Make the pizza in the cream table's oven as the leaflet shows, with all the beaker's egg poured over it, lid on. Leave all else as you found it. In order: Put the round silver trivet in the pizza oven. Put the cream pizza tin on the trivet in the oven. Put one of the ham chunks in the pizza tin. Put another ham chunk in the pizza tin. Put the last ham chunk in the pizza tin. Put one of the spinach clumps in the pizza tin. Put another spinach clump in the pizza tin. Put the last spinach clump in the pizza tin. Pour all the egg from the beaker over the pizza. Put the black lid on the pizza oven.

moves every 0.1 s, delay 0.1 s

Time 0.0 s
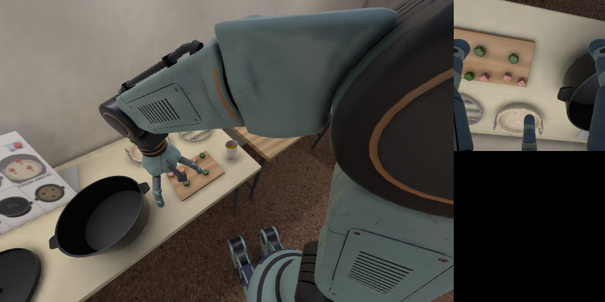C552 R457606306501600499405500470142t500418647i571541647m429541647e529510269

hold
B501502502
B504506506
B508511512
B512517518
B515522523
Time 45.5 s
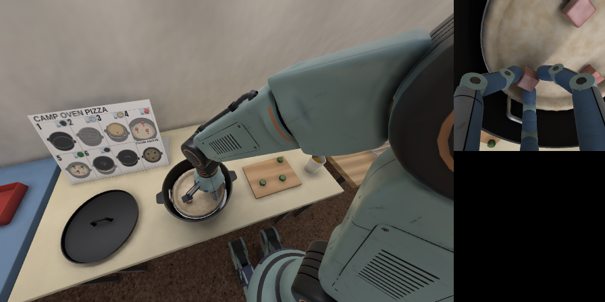C552 R485630306501600501462500592021t500481647i517509647m484509646e537508267

hold
hold
hold
R500500500t500502499i497499499m503499499
Rt500501500i499500500m501500500
Rt500498500i502501500m498501500
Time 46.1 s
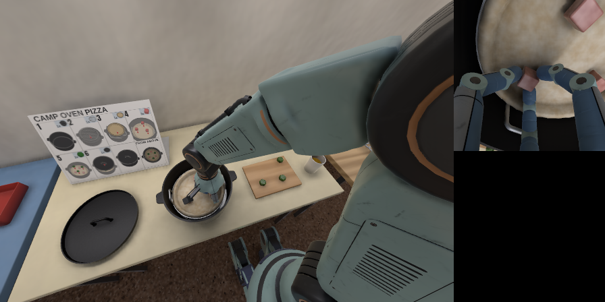C552 R485633305500600500462500592022t500481647i517509647m484509646e535509269

Rt500495500i504502500m496502500
hold
hold
hold
hold
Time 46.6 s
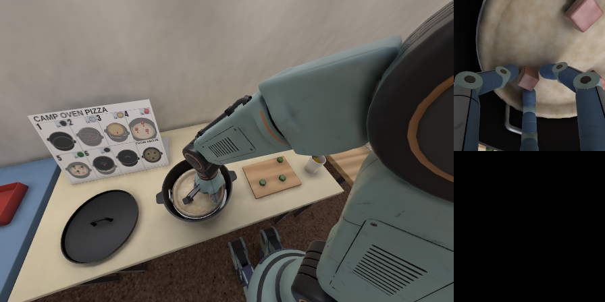C552 R485633305500600500462500592031t500476647i521512647m480512647e535509269

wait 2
R503479502t500497500i503502500m497502500
R507459505
R519460510
R530471517
R537483523
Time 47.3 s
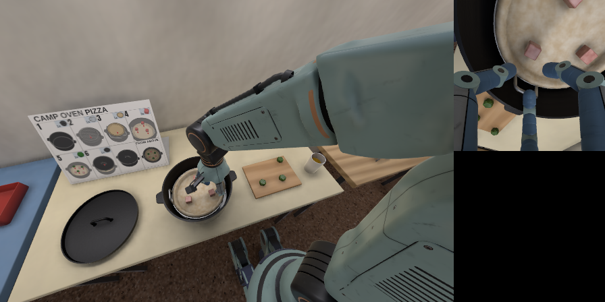C552 R490619309499600500462499592037t500473647i523513647m477513647e543506262

R542491526
R544497526
R544499526500500498500
R544500526
R544501527
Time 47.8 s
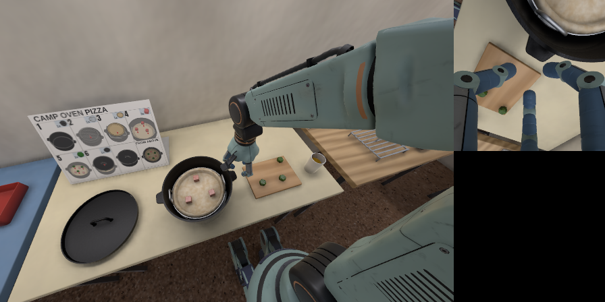C552 R513615322499600500462500592038t500473647i524514647m477514647e546505257

R544501527
R543502526
R543505526
R543510526
R542516525
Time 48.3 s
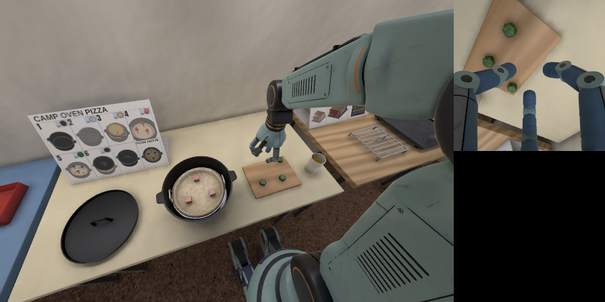C552 R537616337499600500462500592038t500473647i524514647m477514647e544506263

R539522524
R536528522
R533534520
R529538518
R525538515
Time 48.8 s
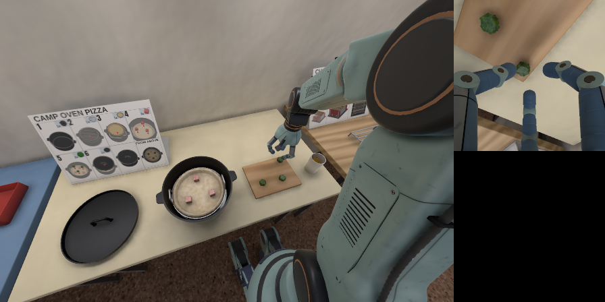C552 R557630349499600500462500592038t500473647i524514647m477514647e547512280

R514524509
R504509503
hold
hold
R500511500t500505500i495497500m505497500
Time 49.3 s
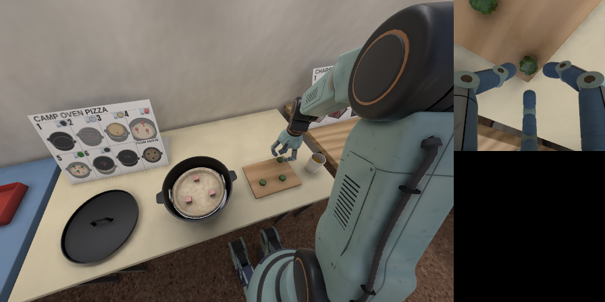C552 R562639352500600500462500592038t500473647i524514647m477514647e549516290

R500520499
R500521499t500505500i495497500m505497500
R500516500t500505500i495497500m505497500
R500509500t500505500i495497500m505497500
R500503500t500501500i497498500m502498500
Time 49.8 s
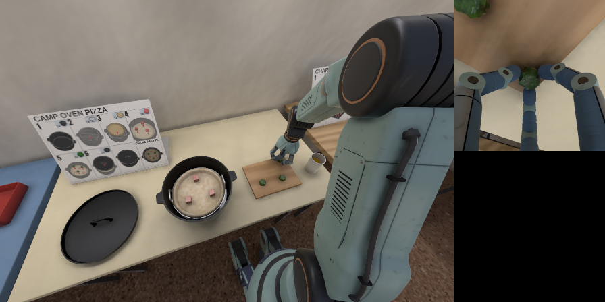C552 R562647352500600500462500592025t500480647i518510647m482510647e550519294

Rt500503498i495497497m505497497
Rt500505497i494496496m507496496
Ri494497497
Rm506497497
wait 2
R494484496500496499500
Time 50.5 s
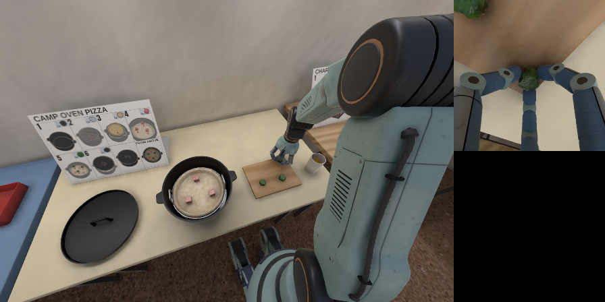C552 R562647352500600500462500592023t500480646i517510647m483510646e550520295

R486468491500492499500
R476463484500490500500
R469467479500489500500
R466469477500488500500
R465470478499489501500
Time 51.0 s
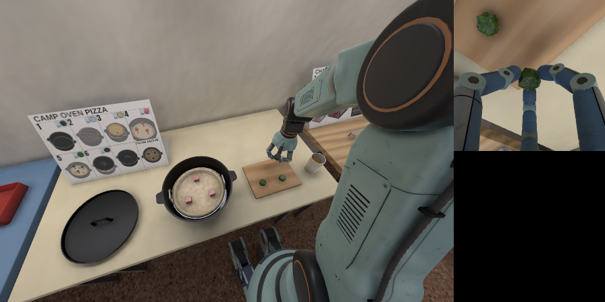C552 R552633345501600501449500586023t500480646i517510647m483510646e546512280

R464470477499489501500
R463471476499488500500
R462475475499488500500
R461479475499488501500
R459483474500488501500
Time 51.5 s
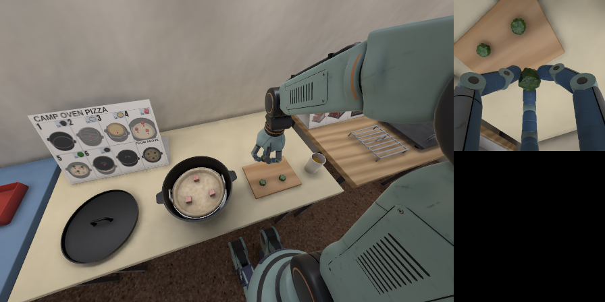C552 R533617332501600501431500573023t500480646i517510647m484510646e545506261

R457487473500488501500
R456492472499488501500
R456497472499489501500
R456500472499489501500
R456502471499488501500
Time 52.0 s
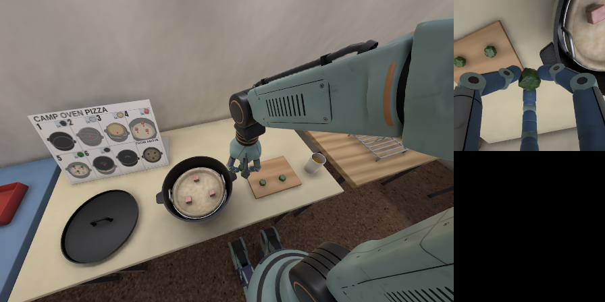C552 R510611317501600501417500555023t500480646i517510647m484510646e549505253

R455506471499487501500
R456511473499486501500
R460520475499488501500
R464529477499489501500
R470534481499490501500
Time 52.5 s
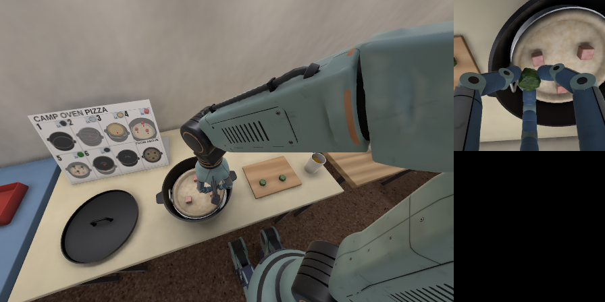C552 R487616302501600501406501534023t500480646i517510647m484510646e546506259

R478534486500491501500
R487531491500494501500
R494525496
R498513499
hold
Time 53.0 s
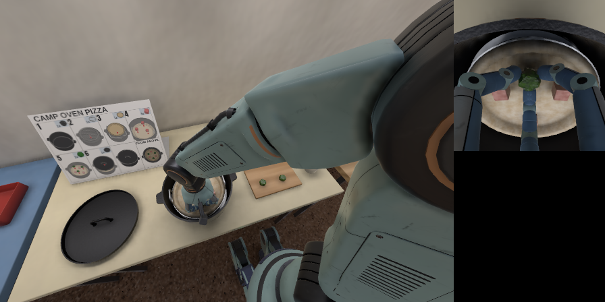C552 R477633296501600501402500522023t500480646i517510647m484510646e533509268

R500500500
hold
Rt500503499i496497498m504497498
Rt500501500i498499500m501499500
Rt500499500i501501500m499501500
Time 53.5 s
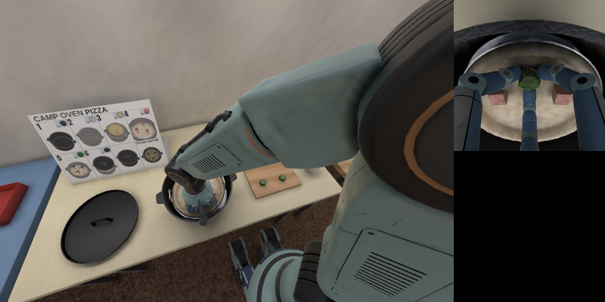C552 R477634296500600501402500522023t500480646i517510647m483510646e532509268

Rt500497500i503502500m497502500
hold
hold
Rt500499500m498501500
hold
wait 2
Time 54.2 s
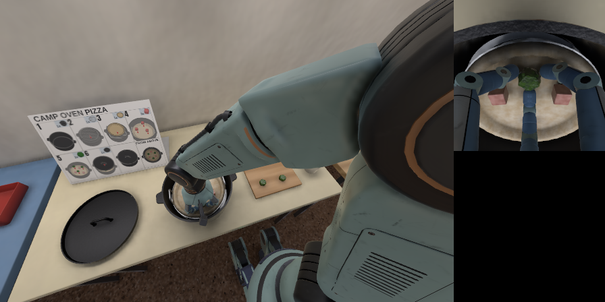C552 R477634296500600501402500522031t500477647i520512647m479512647e532509268

R504477502t500496500i503502500m497501500
R510456504
R522456508
R534464513
R543477517
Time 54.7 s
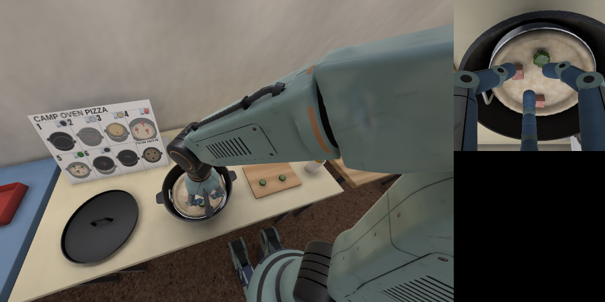C552 R483618299499600501402499522038t500473647i523513647m477513647e543506262

R550488519
R552496520
R551500520
R551504520
R551508520
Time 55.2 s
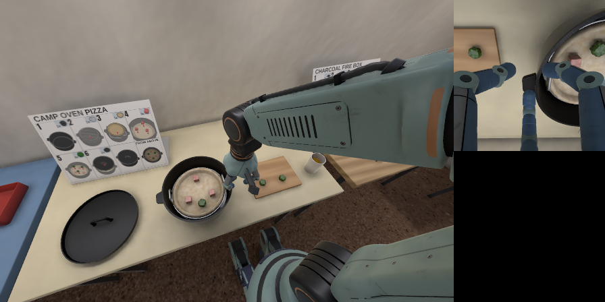C552 R510613309499600500402499522038t500473647i523514647m477513647e553504248

R551513520500500498500
R550518520
R548523519
R546526518
R545529517
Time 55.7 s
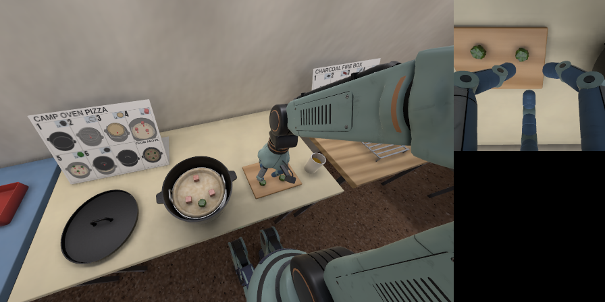C552 R537622319499600499402499522038t500473647i523514647m477513647e546504250

R544533517
R542533516
R540532515
R525520509
R509507503
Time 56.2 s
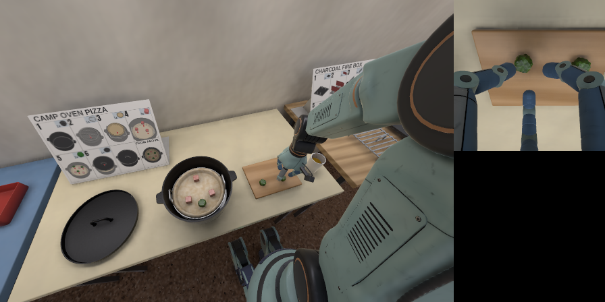C552 R557637327499600500402499522038t500473647i523514647m477513647e546508271

hold
hold
R499512500500500499500t500505500i495497500m505498500
R499522500
R499522500t500505500i495497500m505498500
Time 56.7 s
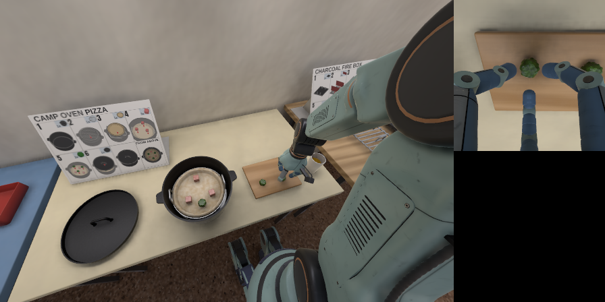C552 R559642328500600500402500522034t500475647i521513647m478512647e547510275

R500517500t500505500i495497500m505497500
R500509500t500505500i495497500m504497500
Rt500505500i495497500m502498500
Rt500503499i495498498m504497498
Rt500504497i494497496m507496496
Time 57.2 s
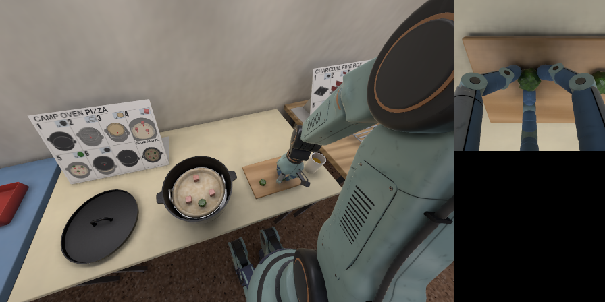C552 R559647328500600500402500522024t500480647i517510647m482510647e548512281

hold
Rt500504498i494497497m506497497
R500501500m505497498
hold
R499498500
R490482498500499500500
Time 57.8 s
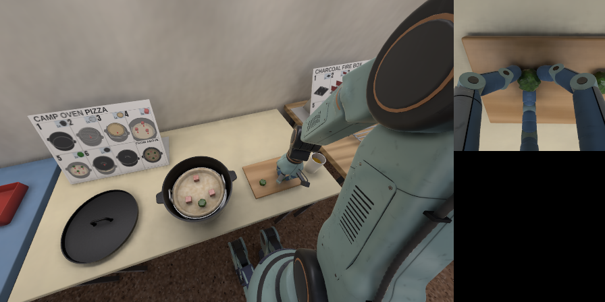C552 R559647328500600500402500522023t500480646i517509646m483510646e548512281

R479466496
R468462493500499500500
R462465493500499500500
R459467493
R458468493500499501500
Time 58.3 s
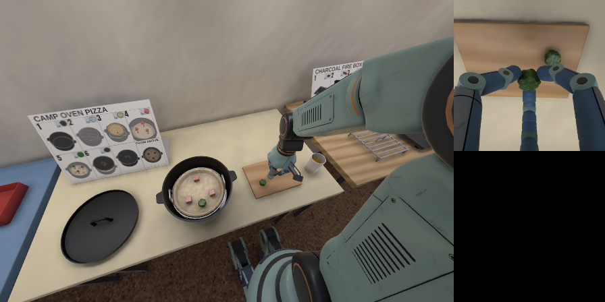C552 R544630325501600501402501520023t500480646i516509646m483510646e545507264

R457469492500498501500
R455470492
R454474492499499501500
R451479492
R448486491499499501500
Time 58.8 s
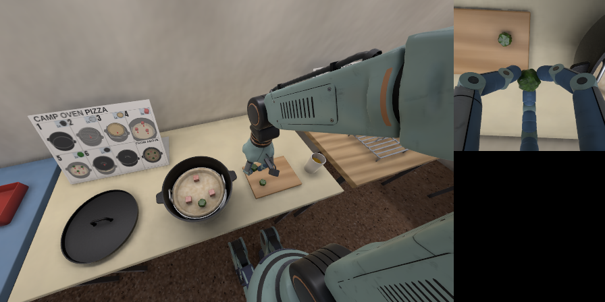C552 R520614321501600501402501518023t500480646i516509646m483510646e547505253

R447494491499498501500
R447503491
R448511491500499502500
R448516490500499502500
R450520491
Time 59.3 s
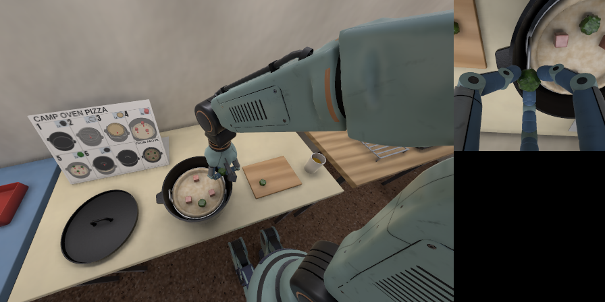C552 R492615316501600501401501516023t500480646i516510646m483510646e544506261

R451523491499499501500i495497498
R452524492499498501500
R454524492500498501500
R458524492
R473523495
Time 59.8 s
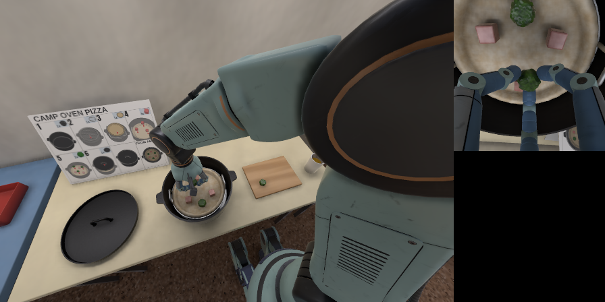C552 R466626311501600501401501514023t500480646i517509646m483510646e527512273

R487522498
R496513499
hold
R501501500
hold
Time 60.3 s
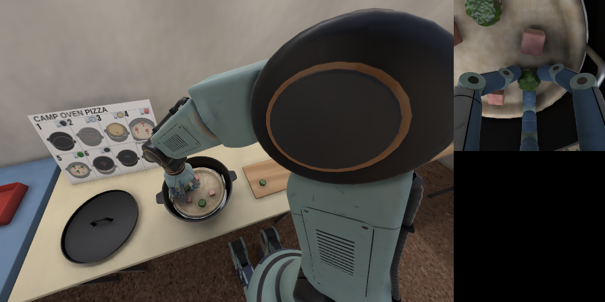C552 R461634310501600501401500514023t500480646i517509646m483510646e519516277

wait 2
Rt500502499i498498499m503499499
Rt500501500i499500500m501500500
Rt500498500i502501500m498501500
Rt500497500i502502500m497501500
hold
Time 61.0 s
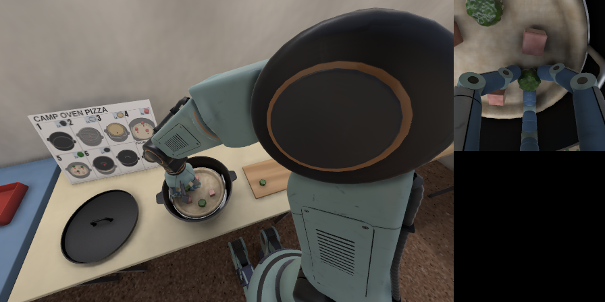C552 R461634310500600501401500514025t500479647i518510647m482511647e519516277

Ri502501500
Rm499501500
hold
Ri501501500
hold
Rt500499500
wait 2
R503478500t500497500i503501500m497501500
R509458501
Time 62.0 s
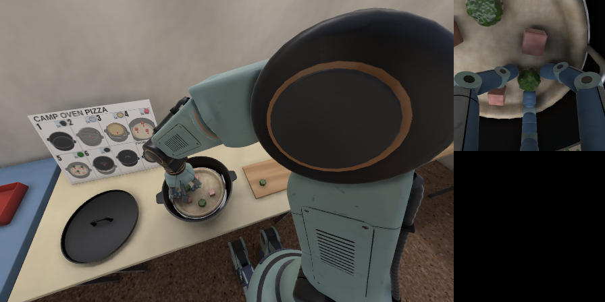C552 R461634310500600501401500514032t500476646i521512646m479512647e519516277

R523459504
R536472507i501501500m499501500
R544484508
R549492508
R550497508
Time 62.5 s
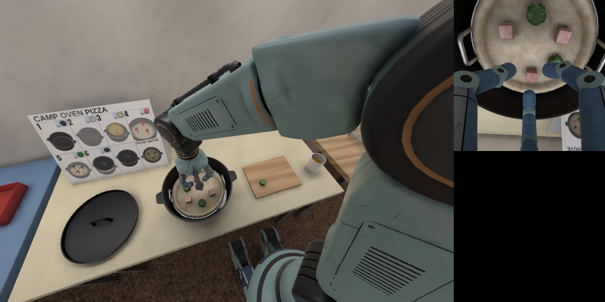C552 R473617312500600501401500513038t500473646i523513647m477513647e536509268

R551499509
R552500509
R551500509
R551500509
R551502509
